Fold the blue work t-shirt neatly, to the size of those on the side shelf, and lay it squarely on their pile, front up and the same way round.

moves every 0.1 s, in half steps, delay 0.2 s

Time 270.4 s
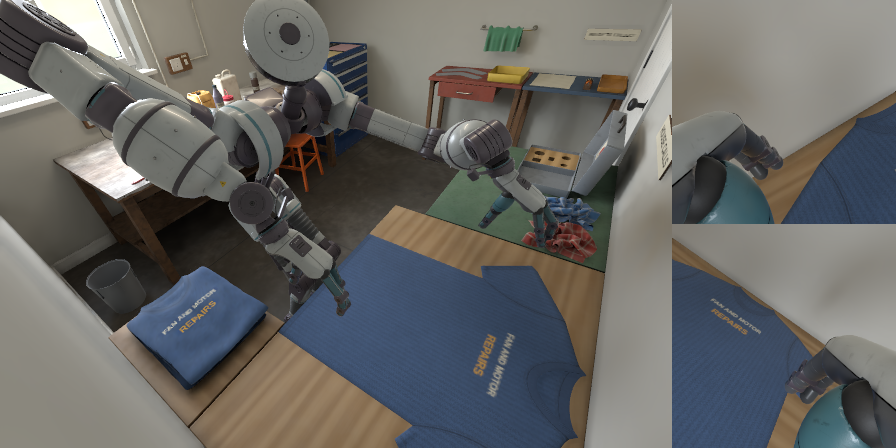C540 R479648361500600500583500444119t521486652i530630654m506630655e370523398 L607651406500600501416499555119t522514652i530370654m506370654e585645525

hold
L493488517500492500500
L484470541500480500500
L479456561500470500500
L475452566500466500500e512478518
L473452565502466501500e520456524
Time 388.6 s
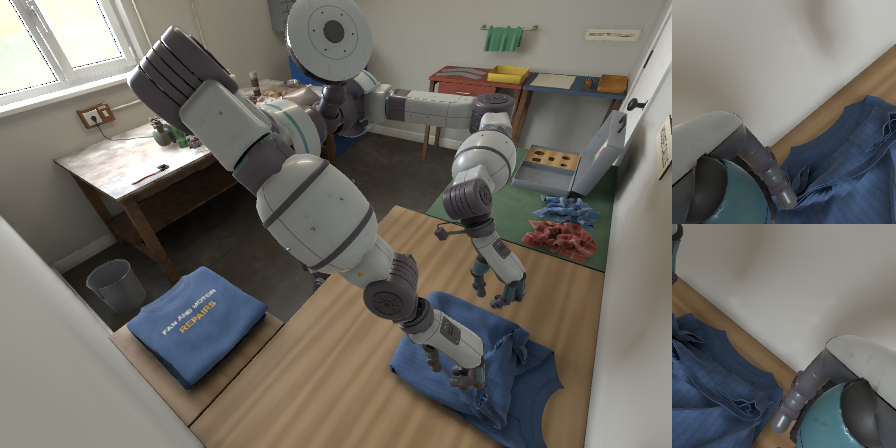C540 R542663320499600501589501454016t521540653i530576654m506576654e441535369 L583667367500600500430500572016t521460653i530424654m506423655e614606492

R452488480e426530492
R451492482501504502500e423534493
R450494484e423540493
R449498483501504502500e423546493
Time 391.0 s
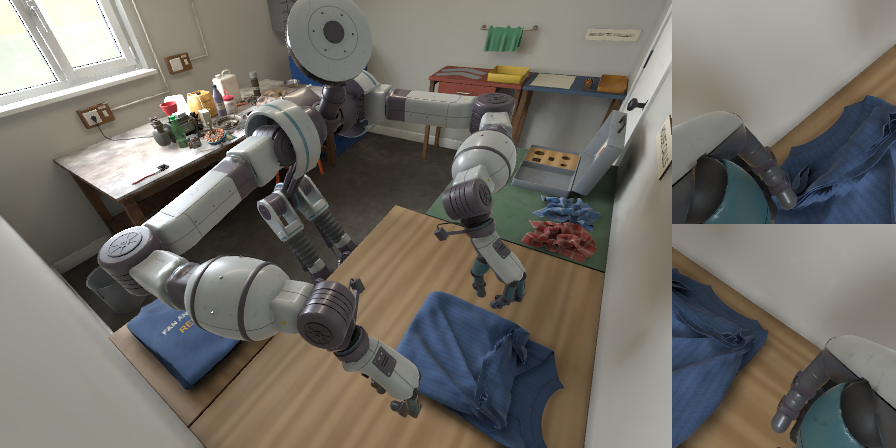C540 R516673315498600505585504447016t521540653i530576654m506577654e387622364 L583667367500600500430500572016t521460653i530424654m506423655e614606492

R545500517498500499500e549570495
R546496515e549560495
R545494517496500499500e551554496
R543490516e551552498
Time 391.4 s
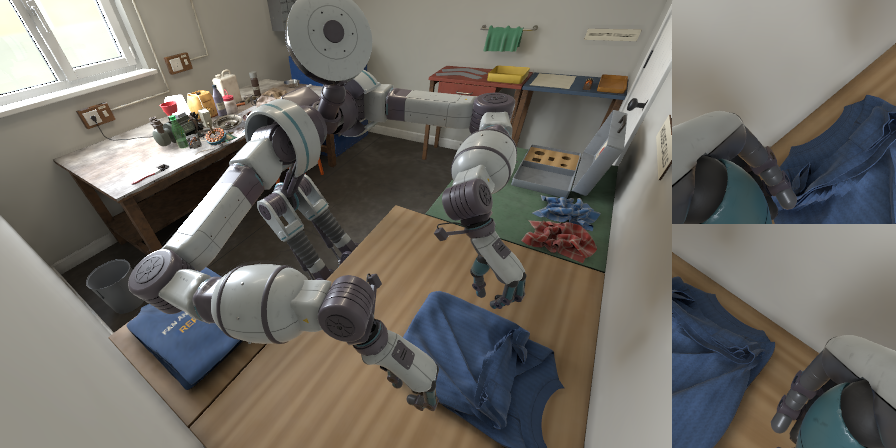C540 R525673318499600505585504447016t521540653i530576654m506577654e395638362 L583668367500600500430500572016t521460653i530424654m506423655e614606492

R543490518e552548498
R541488516498498499500e551540498
R537488515496498499500e546534498
R535486514e544530500
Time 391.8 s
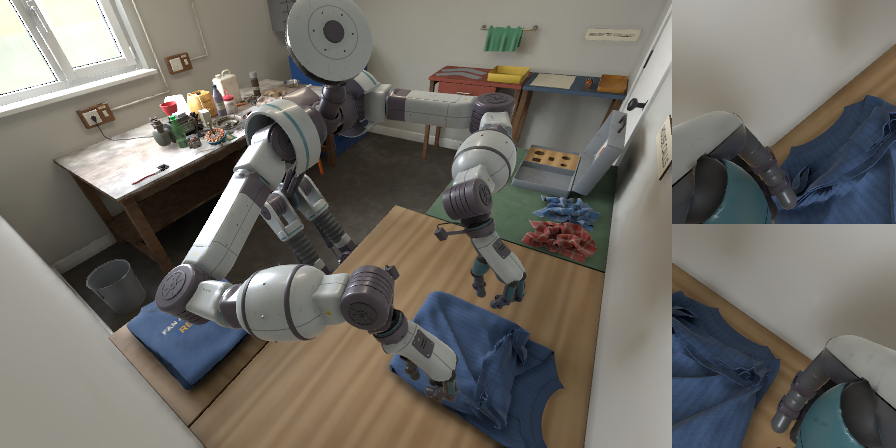C540 R534671321499600503585502447016t521540653i530576654m506577654e406648362 L583667367500600500430500572016t521460653i530424654m506423655e614606492

R531488515e542526499
R528488512498502499500e535520500
R524490511e531518500
R520490510498500499500e527514501
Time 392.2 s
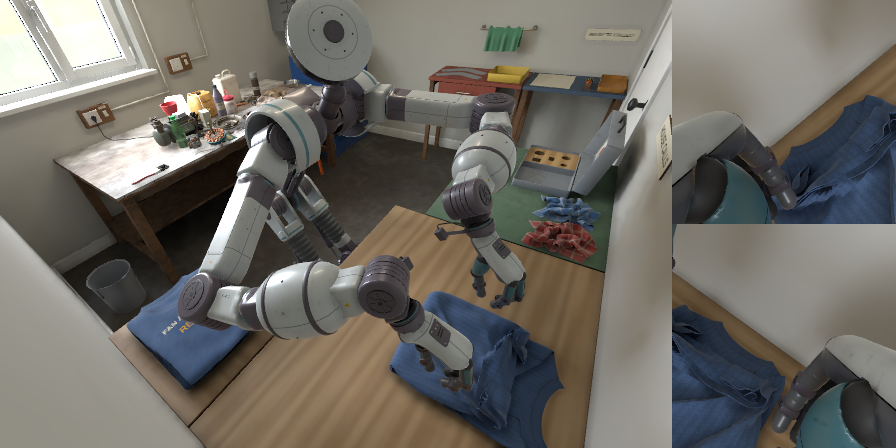C540 R541669324500600501585501448016t521540653i530576654m506577654e415655361 L583667367500600500430500572016t521460653i530424654m506423655e614606492

R516494509e521512500
R511494505e515506500
Re508504500
R502498501
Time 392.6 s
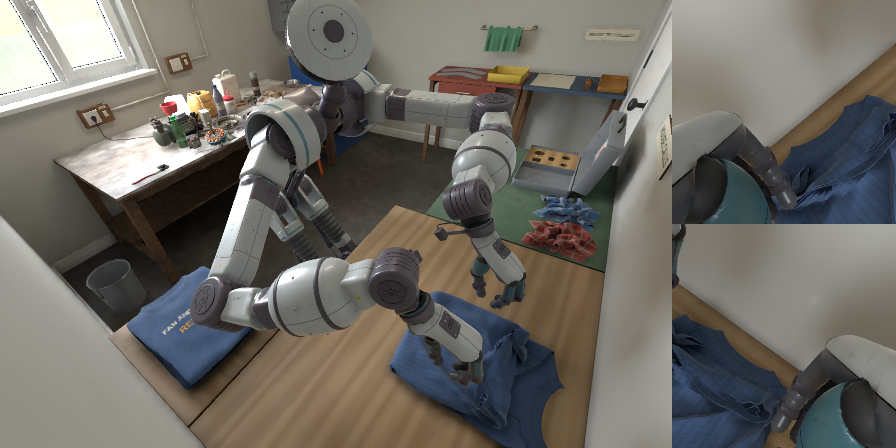C540 R546667326500600500585500447016t521540653i530576654m506577654e421658361 L583668367500600500430500572016t521460653i530424654m506423655e614606492

hold
hold
hold
Re497492497
Re484470489
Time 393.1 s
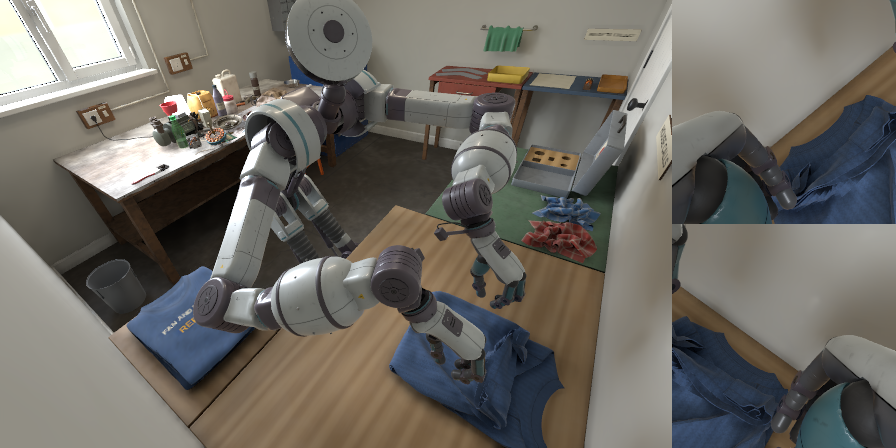C540 R547666326500600500585500447016t521540653i530576654m506577654e422658361 L583668367500600500430500572016t521460653i530424654m506423655e614606492

Re474448482
R500498500e470438481
Re472438482
Re473440484
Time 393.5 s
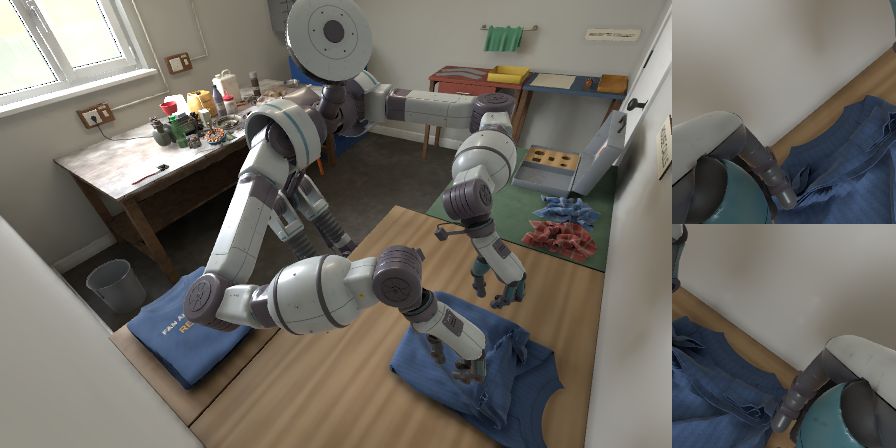C540 R547666326499600500585501447016t521540653i530576654m506577654e419653359 L583668367500600500430500572016t521460653i530424654m506423655e614606492

Re477444487
Re480448490
hold
hold
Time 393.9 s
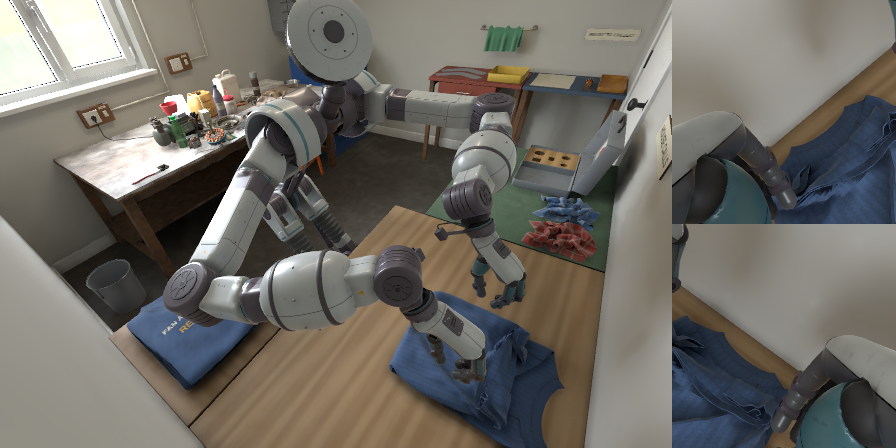C540 R547666326499600500585500447016t521540653i530576654m506577654e414641356 L583667367500600500430500572016t521460653i530424654m506423655e614606492

hold
hold
R502510501 L500508500498500499500
R506520500499500498500e496500501 L501518498498498499500
R510532501 L503532497499496498500
